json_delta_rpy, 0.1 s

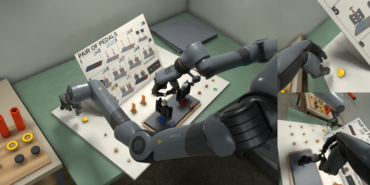R 458 19 172, 1 -2 -100, 76 65 0, 4, tips 17 30 108, 25 57 109, 6 45 65, -13 42 58. L 742 255 71, 0 0 -100, -99 16 0, 26, tips 17 -25 124, 25 -68 125, 6 -67 124, -13 -40 67. Base. Camera -31 740 1045, 46 -54 -71, -76 -66 0

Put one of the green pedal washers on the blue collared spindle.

{"right": {"position": {"x": -1.8, "y": 1.3, "z": -3.4}, "rotation": {"roll": -0.3, "pitch": -0.3, "yaw": -1.8}, "grip": 0.00}}
